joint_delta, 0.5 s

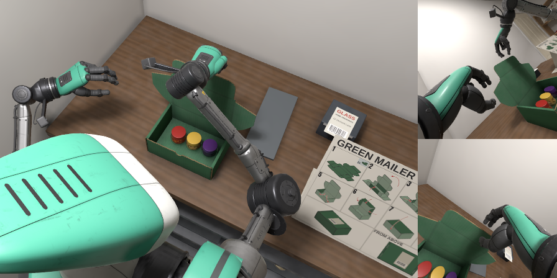R joints 77 9 -54 102 19 -100 54, 551 48 327, 34 2 -94, 94 7 34, 34, tips 15 23 124, 24 72 125, 6 72 125, -9 40 66, -22 39 59. L joints 1 18 37 118 102 -71 -57, 446 298 230, 60 -57 -56, -40 39 -83, 37, tips 15 -21 124, 24 -73 125, 6 -72 125, -10 -40 66, -22 -39 60. Torso joints 271. Base. Camera -80 -234 1124, 48 20 -85, 45 -89 5

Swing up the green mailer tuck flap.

R550486468431517517538503t500498500i500501500m500500500r499500500l501500500 L501501500499501499500501t500500500i500501500m500500500r500500500l501500500 B500500500
